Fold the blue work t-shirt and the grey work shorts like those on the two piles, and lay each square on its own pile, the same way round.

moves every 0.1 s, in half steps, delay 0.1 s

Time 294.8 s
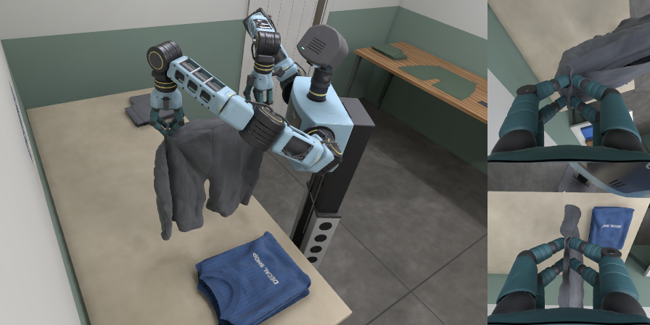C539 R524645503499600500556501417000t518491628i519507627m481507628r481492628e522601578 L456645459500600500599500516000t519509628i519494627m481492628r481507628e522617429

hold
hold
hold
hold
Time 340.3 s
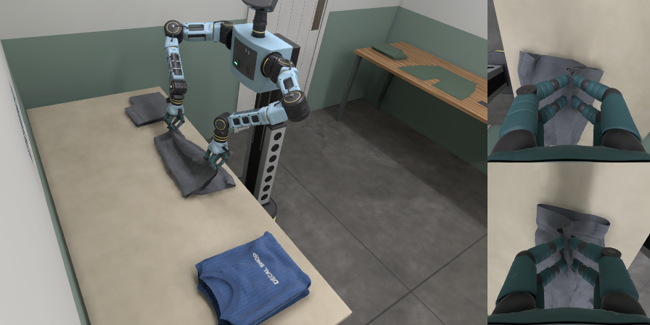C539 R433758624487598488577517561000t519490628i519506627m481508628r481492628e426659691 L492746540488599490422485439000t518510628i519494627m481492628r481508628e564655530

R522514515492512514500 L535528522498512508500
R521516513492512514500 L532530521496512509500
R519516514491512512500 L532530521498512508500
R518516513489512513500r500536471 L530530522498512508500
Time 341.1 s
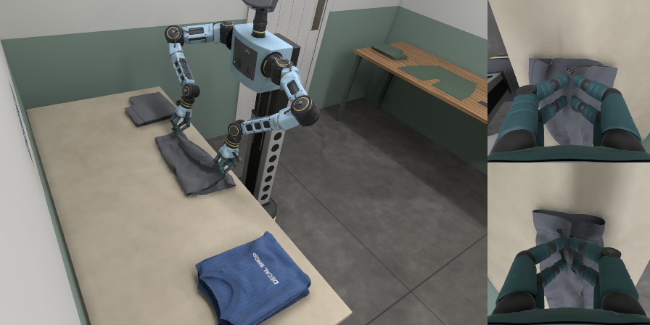C539 R439763627471594481581534548000t518490628i519506627m481508628r481492628e427665693 L502756546478597489417476450000t519510628i519494627m481492628r481508628e575661532

R515518510491502509500e508538514 L526534518498504508500m500537470
R513518511491502509500 L523534517498502508500
R513518511491502509500 L523536517498502508500
R512520509493502508500t500526484 L522536515498502508500
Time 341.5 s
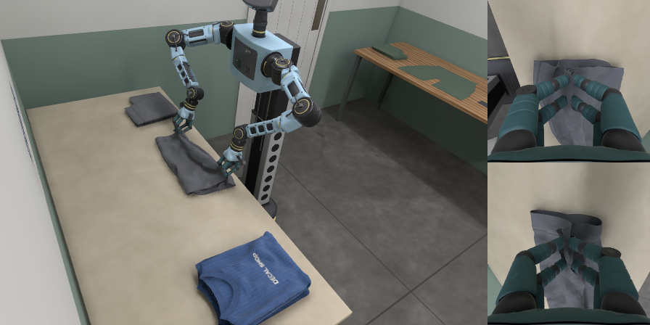C539 R441766629465591477579541545000t518489628i519506626m481508627r481492628e428672694 L506763549473596488418471452000t519510628i519494627m481492628r481508628e577663533

R512520509493502508500m500465472 L522536515496502509500
R511520508493502508500 L521538513496502509500e503522505
R511520508491502509500 L519538514497502506500e503524505
R508518507493502508500 L516532512497502506500e505520504
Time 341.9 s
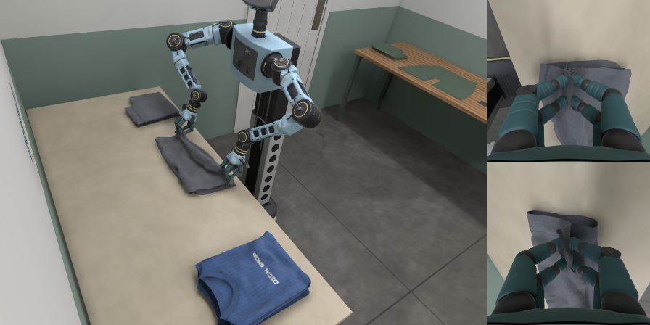C539 R443770630461588474577547543000t518489628i519505626m481508627r481492628e429676694 L509769551469594487418466453000t519510628i519494627m481492628r481508628e577666533

R507514508495502507500e509526509 L512524509e505518504
L507514505497502504500
Lr500463470
R501500502498500501500
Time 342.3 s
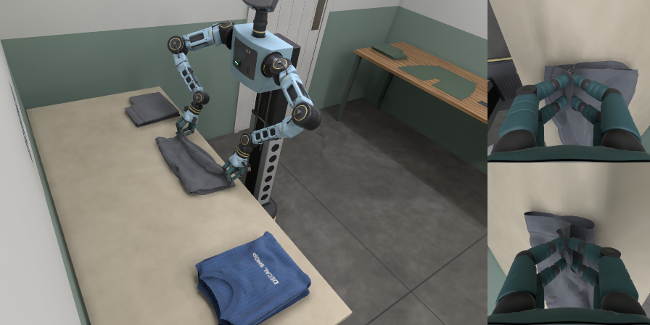C539 R443772630458587473576550541000t518489628i519505626m481508627r481492628e430679695 L511773552466593486419464454000t519511628i519494627m481492628r481508628e578668534

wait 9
Rm500465472
R499496503 L498494501
R498490501503500496500 L495484498501500497500
R492482498503500494500 L487468493502498495500
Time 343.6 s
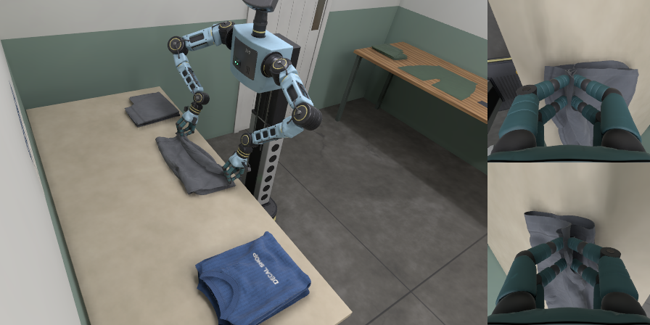C539 R443772630458587473576550541000t518489628i519505626m481508627r481491628e430679696 L510772551466593486419464454000t519511628i519494627m481492628r481508628e578668534

R487474493507498492500 L480452488502498492500
R481470490509498488500 L472442483504496491500
R477466488511496487500 L466436480506496490500
R474466487511496487500 L460434477505496488500
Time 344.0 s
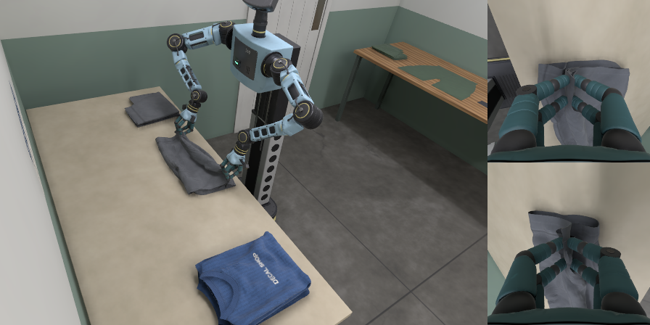C539 R442768629462589475578545543000t518489628i519505626m481508627r481491628e429676696 L508766550470594487418467453000t519510628i519494627m481492628r481508628e579666534

R472466486509496488500 L456434474505498488500
R469466485509498488500 L450432473503498489500
R465464483511498487500 L447430470503498489500
R461462478511498487500 L439426465504496491500
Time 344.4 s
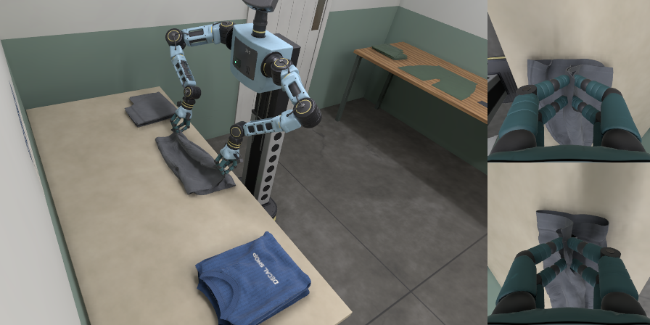C539 R437763627469593480580537547000t518489628i519505626m481508627r481492628e427670695 L501756545476597489417474451000t519510628i519494627m481492628r481508628e577663533

R457462476510496485500 L430424461504496491500
R451462474508496486500 L424422458504496491500
R449464474508496486500 L418426456503496489500e426482486
R449470474508498486500 L418434456501496490500
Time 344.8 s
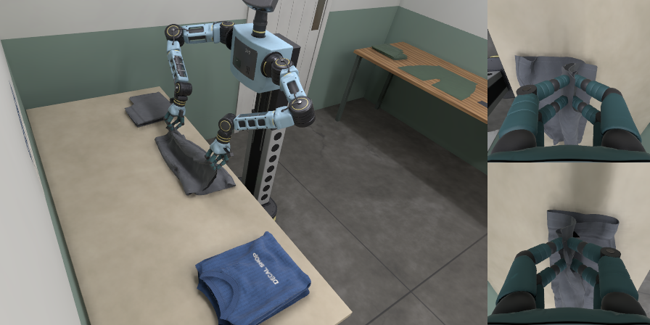C539 R431757623477596485582527550000t518489628i519505626m481508628r481492628e426664694 L490744539482598491417480448000t519510628i519494627m481492628r481508628e570662531

R449478474511498487500 L419448458501498490500
R451484474509498488500 L425464459501498490500
R454490475508498486500 L429478462504498491500
R456496479508498486500 L432486464506500490500
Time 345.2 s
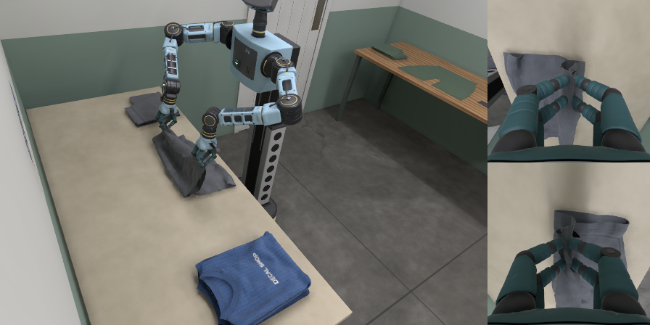C539 R422753618485598490583518553000t518489628i519505626m481508628r481492628e426662690 L477736532488599492417486447000t519510628i519494627m481492628r481508628e557659530

R456498479508500486500 L435490465506500490500
R457498480508500486500 L436492467506500490500
R459498479508500486500 L439494468506500490500
R464498481509500488500 L446496473506500490500
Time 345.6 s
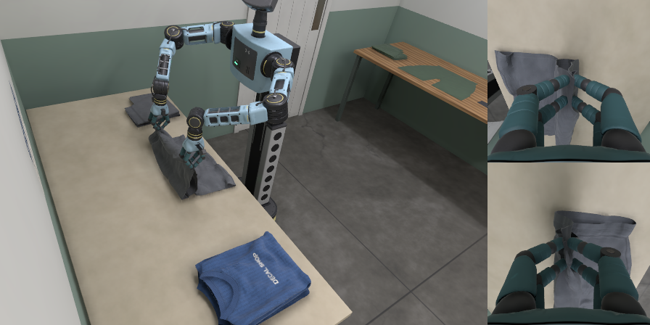C539 R414753614494600496584507554000t518489628i519505626m481508628r481492628e428664684 L465734525495600497416494446000t519510628i519494627m481492628r481508628e541660532

R471498484506500490500 L456496479505500493500
R481500490505500493500 L472496486
R489498497 L485496494
hold
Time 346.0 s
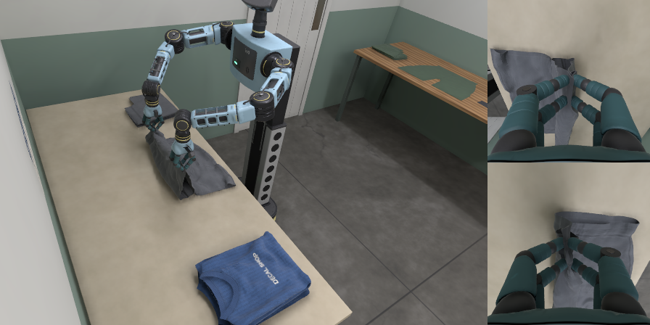C539 R409753611500600500584500554000t518489628i519505626m481508628r481492628e430666678 L458734521500600500416500446000t519510628i519494627m481492628r481508628e532661534

Rm500464471
hold
hold
hold
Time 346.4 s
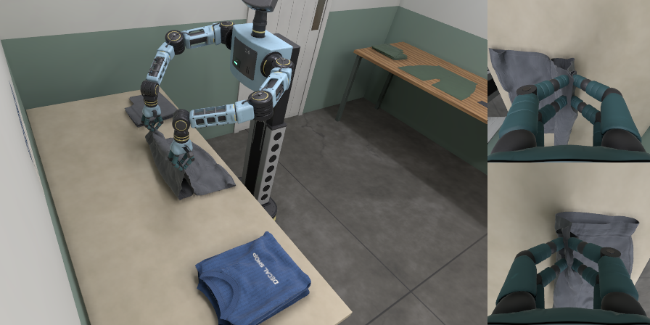C539 R409753611500600500584500554000t518489628i519505626m481508628r481492628e430667678 L458733521499600500416499446000t519510628i519494627m481492628r481508628e532661534

hold
hold
hold
hold
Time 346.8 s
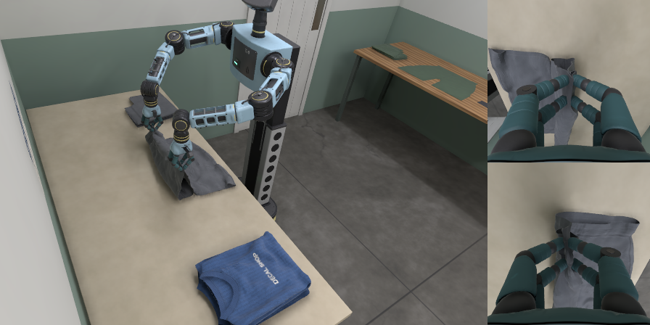C539 R409753611500600500584500554000t518489628i519505626m481508628r481492628e430667678 L458733521499600500416499446000t519510628i519494627m481492628r481508628e532661534

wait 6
Le495514503
L502498503e496536505
Le499552507
Le498562513
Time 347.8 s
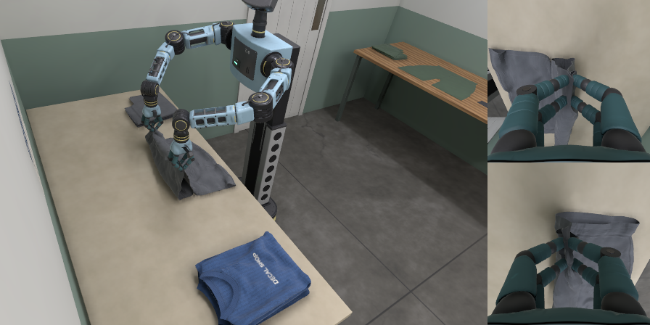C539 R409753611500600500584500554000t518489628i519505626m481508628r481492628e430667678 L457733521499600500416499446000t519510628i519494627m481492628r481508628e533665535

Le497566515
L501498502e492574523
Le491582530
Le486572533
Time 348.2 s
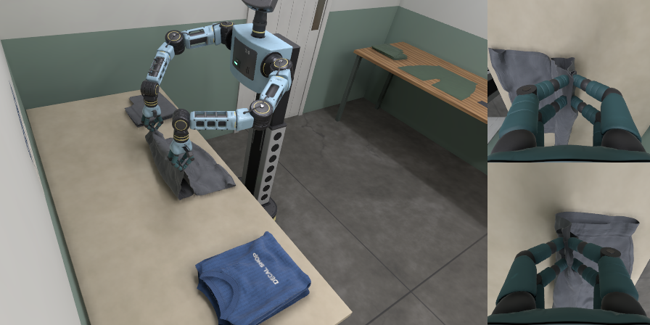C539 R409753611500600500584500554000t518489628i519505626m481508628r481492628e430667678 L457733521499600500416499446000t519510628i519494627m481492628r481508628e533676537

Le484566537
L503498501e478562539
L504498503e476558543
R507500505499500503500 L513500507e491546530
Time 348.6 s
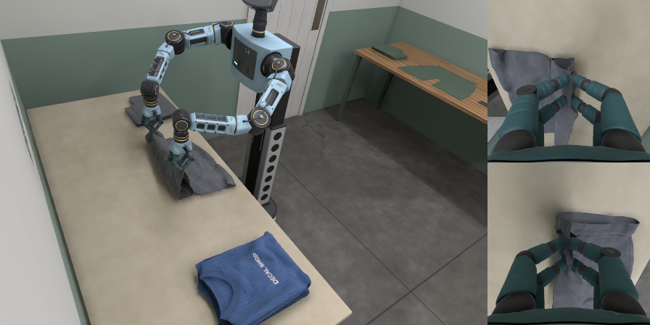C539 R409753611500600500584500554000t518489628i519505626m481508628r481492628e430667678 L457733521499600500416499446000t519510628i519494627m481492628r481508628e531686543

R514502508497500504500 L524502514498500501500e517528509
R524506514495500507500e494488517 L539506522496500505500e546522493
R533508518492500511500 L553508530495500507500
R538508520491500512500 L562514534495500507500
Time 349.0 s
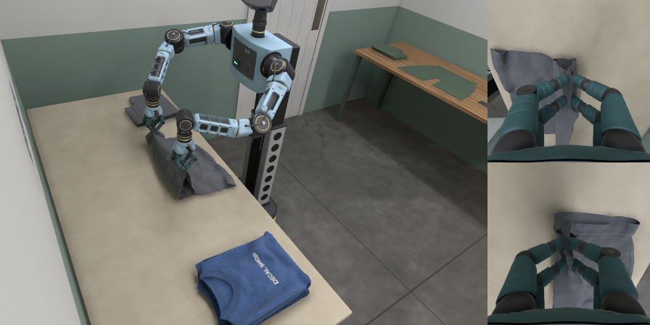C539 R412754612496600498584504554000t518489628i519505626m481508628r481492628e429665681 L462734523497600498416497446000t519510628i519494627m481492628r481508628e537692544

R540510523491500512500 L566516537495500507500
R539512522491500512500 L564520538495500507500
R538514523491500512500 L563522539495500507500
R537516521491500512500 L560524538496500509500
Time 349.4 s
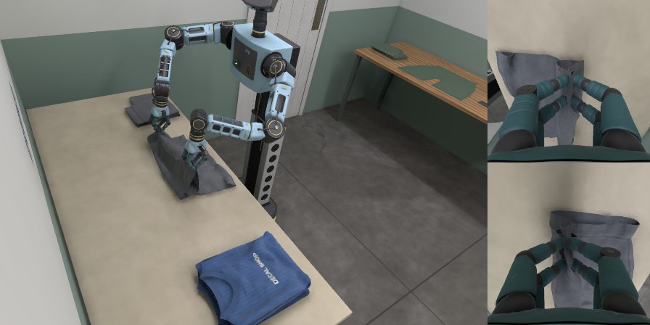C539 R418756615489599493583513553000t518489628i519505626m481508628r481492628e427663686 L472738529493600495416491446000t519510628i519494627m481492628r481508628e551695543

R537516521492500511500 L559526536496500509500
R534516520493500513500 L558528534496500509500
R534516520492500514500 L557532532496502509500
R532516521492502514500 L554536532494502510500
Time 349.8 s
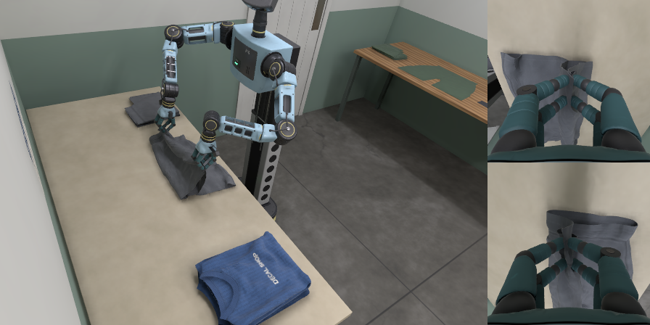C539 R423759618482598489582522553000t518489628i519505626m481508628r481492628e427664689 L481742534487599492417485446000t519510628i519494627m481492628r481508628e565695543

R533518518491502512500 L551540531495502512500
R531518519491502512500 L550544532495504512500e569490512
R530520518491502512500 L549548530495504512500
R530520518489502513500e502512503 L548550528495504512500
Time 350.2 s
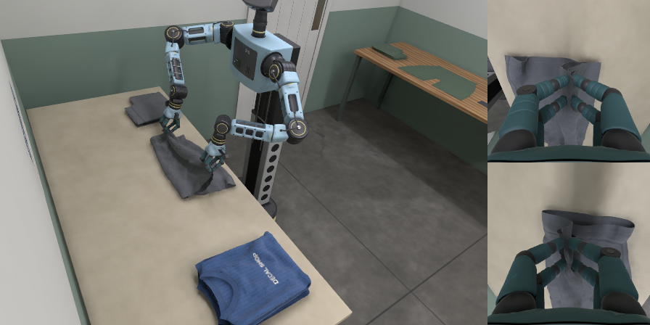C539 R428762621475595484581530550000t518489628i519505626m481508628r481492628e427666691 L489750539480597489417477448000t519510628i519494627m481492628r481508628e577693545

R528520517489502513500e503518505 L547552527495502512500
R528520517489502513500e503518505 L544550526495502512500
R527520515491502512500 L541548525495504512500
R525520516491504509500 L539546524495504512500
